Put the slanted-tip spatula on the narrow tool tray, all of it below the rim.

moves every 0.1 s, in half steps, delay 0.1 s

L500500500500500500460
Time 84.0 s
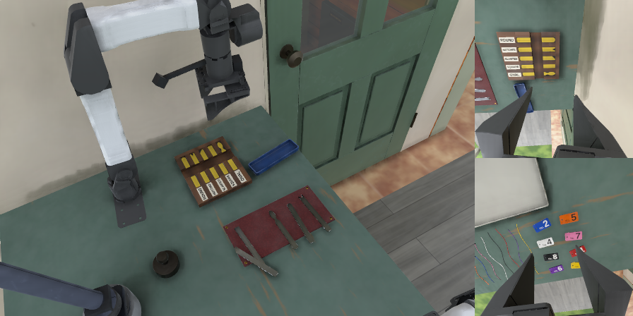C550 R538656266497600500469499595075 L467644411499600499468501595075

L505502484500504500460
L512506457501510498460
L521516424499518502500
L530528398498526503500
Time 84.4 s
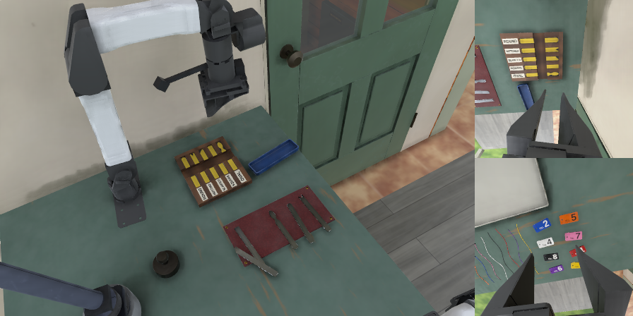C550 R538656266497600500469499595075 L469645406499600499472501596029

L541528386496530502500
L549524382498530499500
L550524380498530499500
L548526379498532499500
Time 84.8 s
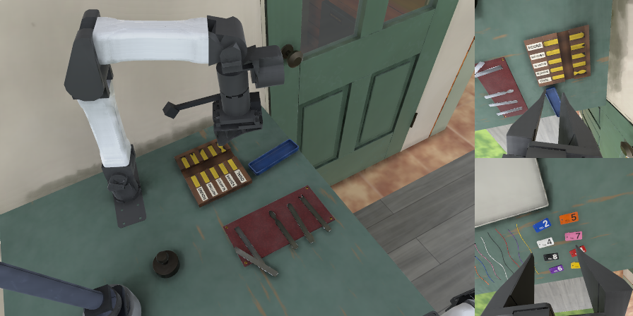C550 R538656266497600500469499595075 L476650385498600498491502600029

L545526380497532498500
L545526380497532498500
L545528377497532498500
L546532375497532500500
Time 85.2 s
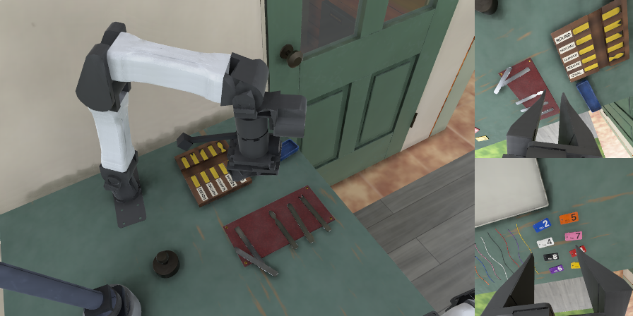C550 R538656266497600500469499595075 L484654364498600497512503599029

L541534376499532502500
L537536378498534503500
L531540382498534503500
L532548385498534503500
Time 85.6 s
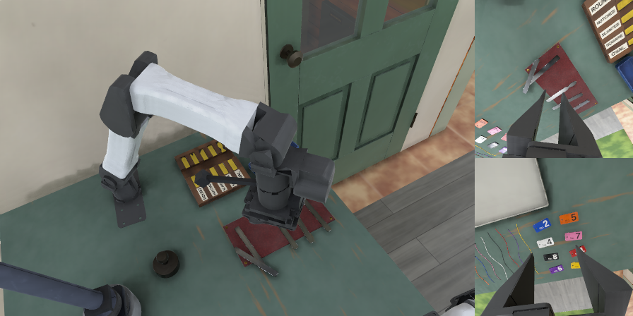C550 R538656266497600500469499595075 L492661342498600497533504594029

L530554398499532502500
L525560414499528502500
L512556447500520503500
L498548476501512506500
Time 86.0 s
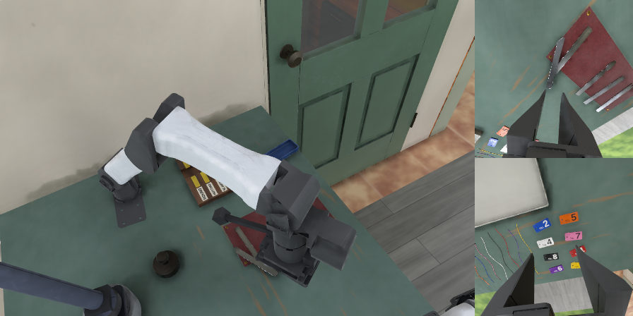C550 R538656266497600500469499595075 L498670325498600497549504587029

L491532491
L492522497
hold
hold
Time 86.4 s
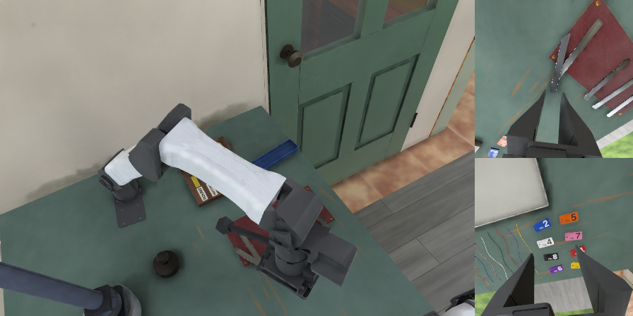C550 R538656266497600500469499595075 L498674324496600497551505586029

L497508498
L496512505497502500500
L496520509496500499500
L493528510
L498524506494500498500
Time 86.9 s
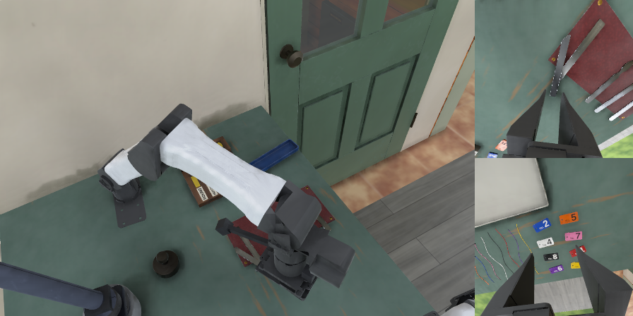C550 R538656266497600500469499595075 L497677325495600497551505586029

L502520504496500499500
L502518504497500500500
L502520504
hold
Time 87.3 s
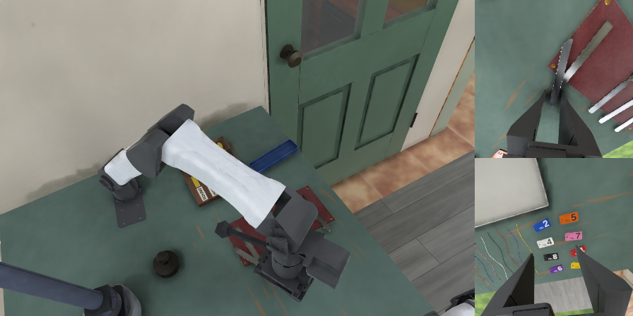C550 R538656266497600500469499595075 L496681325494600496551507586029

hold
L502518504500500500471
hold
hold
hold
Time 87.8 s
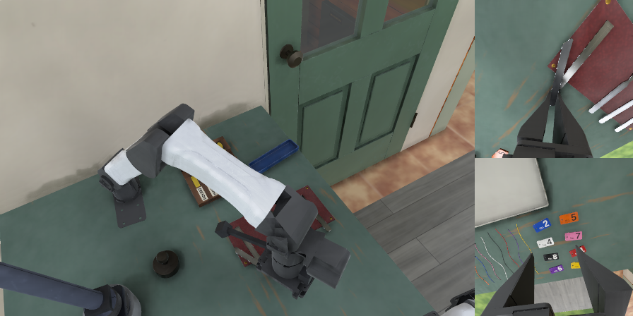C550 R538656266497600500469499595075 L496681325495600496551507586011

hold
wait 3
L506474505498500499500
L510432510496498495500
L518404533496484495500
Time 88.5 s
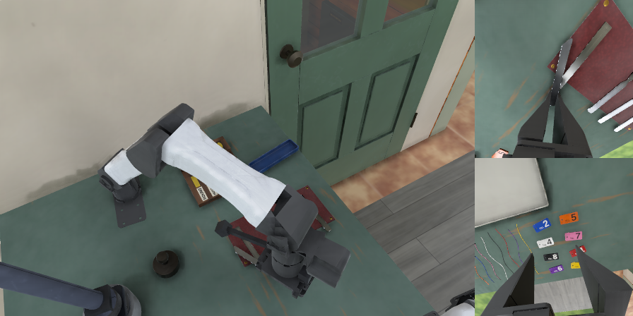C550 R538656266497600500469499595075 L496679326493600496551507586011

L522402558496470492500
L521420587497456493500
L517444606500450497500
L515468615500448500500
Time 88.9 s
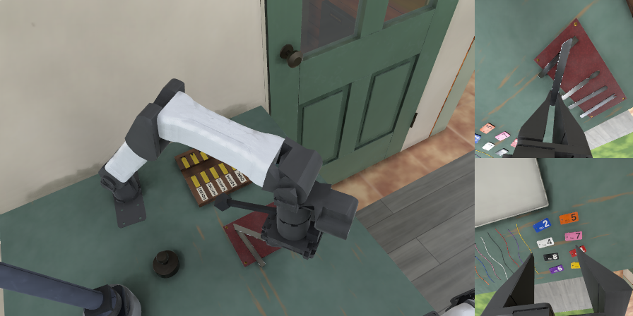C550 R538656266497600500469499595075 L499666338496600495533506594011

L516484618502448501500
L517490619502448501500
L519492617502448501500
L523498618502448501500
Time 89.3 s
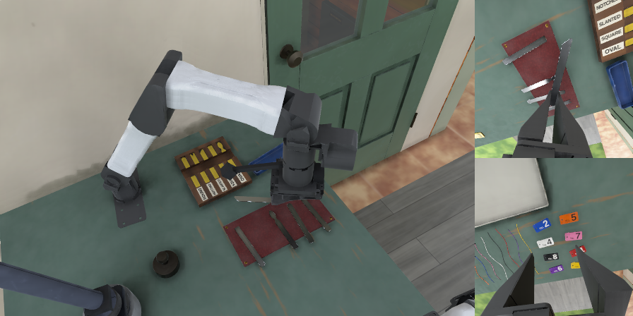C550 R538656266497600500469499595075 L503665359497600494501506600011

L525504619502448501500
L525508619502446501500
L525512619502446501500
L520518619500446503500
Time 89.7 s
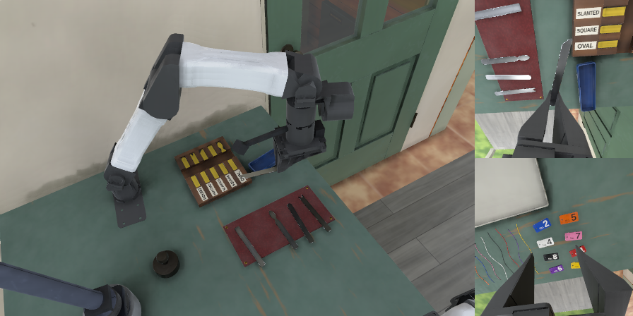C550 R538656266497600500469499595075 L507665381499600494468505595011

L517522616500450503500
L516526603500454503500
L514530582502462501500
L506534549500476503500
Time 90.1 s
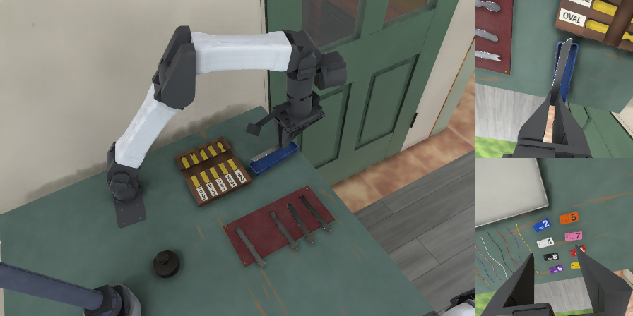C550 R538656266497600500469499595075 L511669401500600494441505581011

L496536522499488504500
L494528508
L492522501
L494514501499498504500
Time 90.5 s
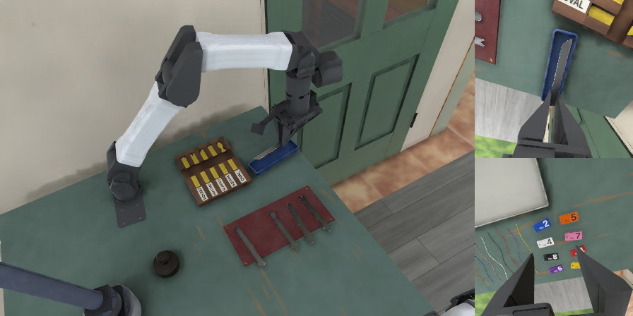C550 R538656266497600500469499595075 L511673405500600494436504577011

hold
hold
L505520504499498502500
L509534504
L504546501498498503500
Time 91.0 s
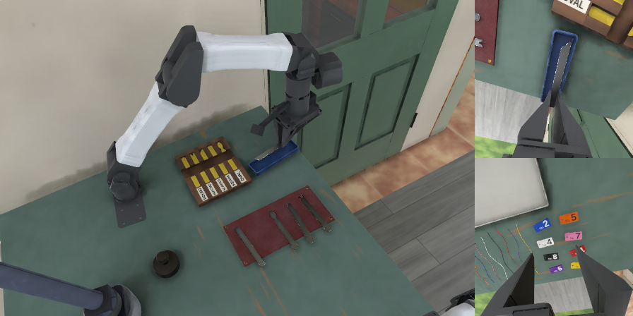C550 R538656266497600500469499595075 L511674405499600494436504577011

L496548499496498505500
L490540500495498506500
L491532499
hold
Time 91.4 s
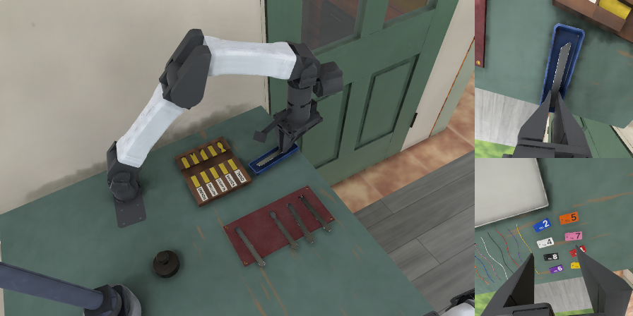C550 R538656266497600500469499595075 L511680405498600493436504577011

hold
L493522500498498503510
L493522500498498503505
hold
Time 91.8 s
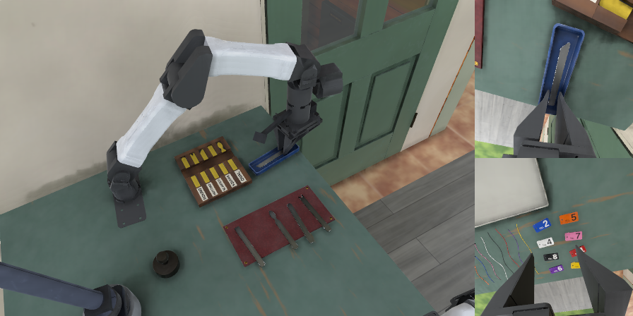C550 R538656266497600500469499595075 L511680405498600493436504576021

hold
L494514501
L500474503500498500500
L504428505502498494500
L499392504501498491500
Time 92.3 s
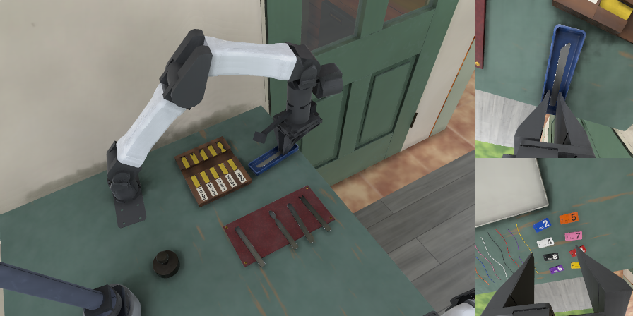C550 R538656266497600500469499595075 L511680405497600493436504576016

L487374501503500490500
L460376493503500490500
L438392490503500490500
L429416488
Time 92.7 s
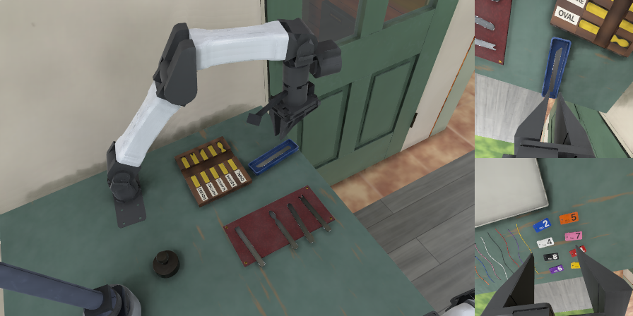C550 R538656266497600500469499595075 L508662404500600493436505577016

L434444489
L454472491
L474488496499502502500
hold
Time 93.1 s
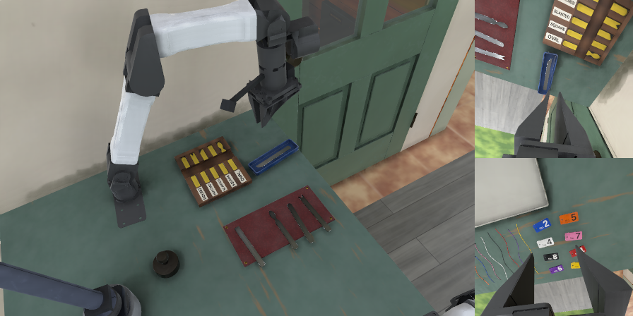C550 R538656266497600500469499595075 L498651402503600494436506577016

hold
hold
hold
hold
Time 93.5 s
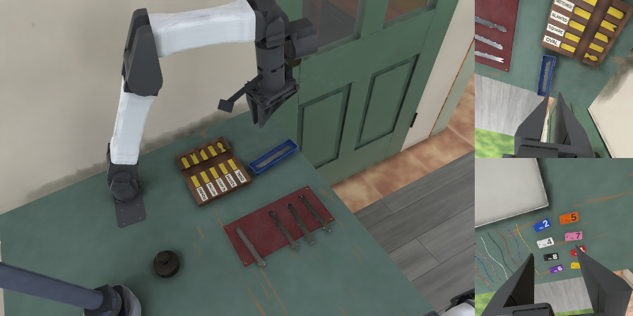C550 R538656266497600500469499595075 L497651402502600494436506577016

hold
hold
hold
hold
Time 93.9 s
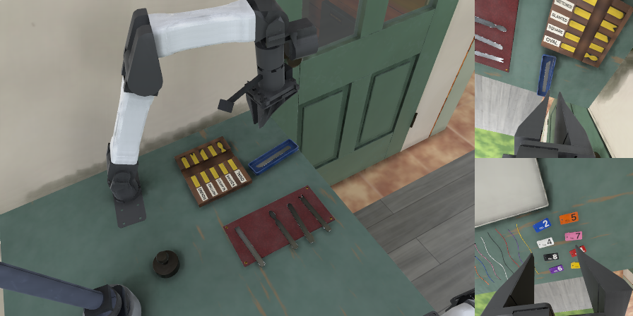C550 R538656266497600500469499595075 L497651402502600494436506577016

hold
hold
hold
hold
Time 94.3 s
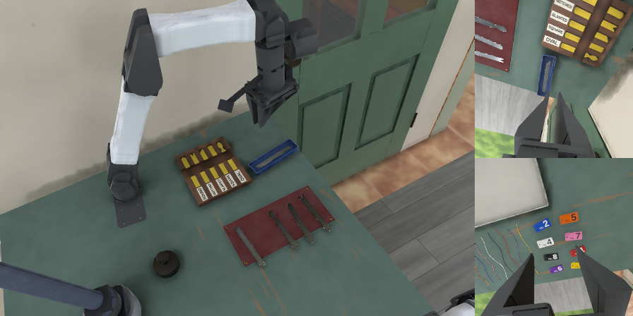C550 R538656266497600500469499595075 L497651402502600494436506577016

done
